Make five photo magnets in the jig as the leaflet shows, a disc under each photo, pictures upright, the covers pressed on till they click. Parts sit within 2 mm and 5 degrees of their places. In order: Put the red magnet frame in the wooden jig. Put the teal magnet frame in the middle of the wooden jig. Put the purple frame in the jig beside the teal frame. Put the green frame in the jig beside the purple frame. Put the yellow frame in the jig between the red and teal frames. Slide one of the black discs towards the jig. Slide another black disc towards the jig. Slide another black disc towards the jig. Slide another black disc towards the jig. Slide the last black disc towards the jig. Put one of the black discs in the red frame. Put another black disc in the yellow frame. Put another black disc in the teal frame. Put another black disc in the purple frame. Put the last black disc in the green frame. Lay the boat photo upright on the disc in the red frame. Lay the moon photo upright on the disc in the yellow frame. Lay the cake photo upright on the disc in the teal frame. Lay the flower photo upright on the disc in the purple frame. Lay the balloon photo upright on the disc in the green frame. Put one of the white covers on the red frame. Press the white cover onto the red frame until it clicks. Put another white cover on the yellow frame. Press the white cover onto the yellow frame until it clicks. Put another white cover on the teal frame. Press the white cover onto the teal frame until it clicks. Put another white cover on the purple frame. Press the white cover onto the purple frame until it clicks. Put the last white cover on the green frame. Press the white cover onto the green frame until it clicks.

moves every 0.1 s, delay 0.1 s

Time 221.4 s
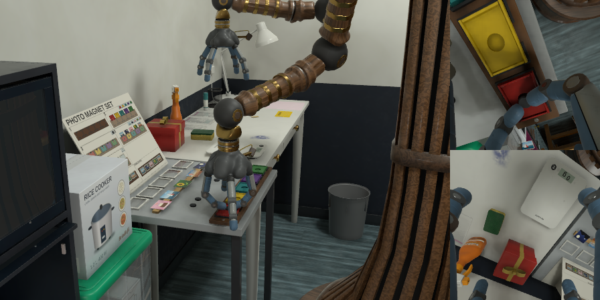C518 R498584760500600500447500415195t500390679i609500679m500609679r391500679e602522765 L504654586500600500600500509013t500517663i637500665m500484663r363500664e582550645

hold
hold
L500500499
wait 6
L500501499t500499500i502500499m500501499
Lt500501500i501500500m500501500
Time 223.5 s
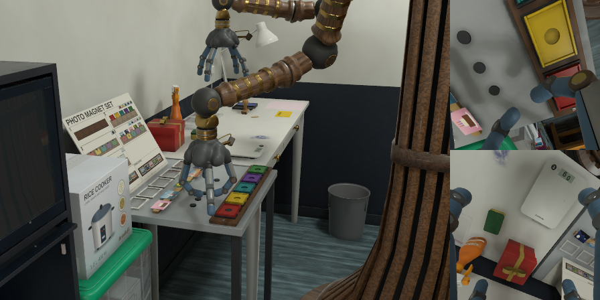C518 R498584760500600500447500415195t500390679i609500679m500609679r391500679e602522765 L484649600501600500600499509028t500524663i644500660m500476663r356500659e571548645

L481519513i502500498r499500499
L494518504
L501511499
Li503500497
hold
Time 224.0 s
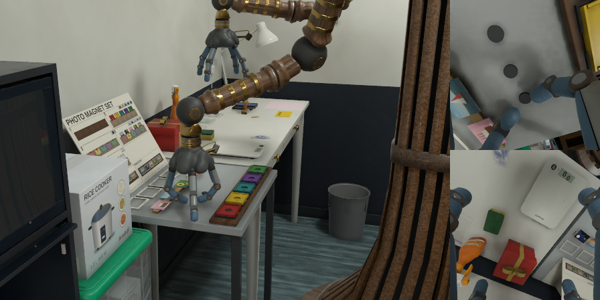C518 R498584760500600500447500415195t500390679i609500679m500609679r391500679e602522765 L477657605501600500600500509028t500524663i644500660m500476663r354500658e567550643

hold
L500504500
L500507500
L500506499
L500503499
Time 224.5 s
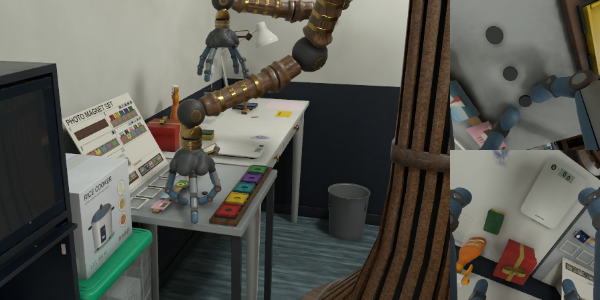C518 R498584760500600500447500415195t500390679i609500679m500609679r391500679e602522765 L477659605500600500600500509028t500524663i644500660m500476663r354500658e566550642

hold
L501500499
L501500499
hold
Lt500497500i502500498m500503500
Lt500495500m500505500
Lt500495500m500505500
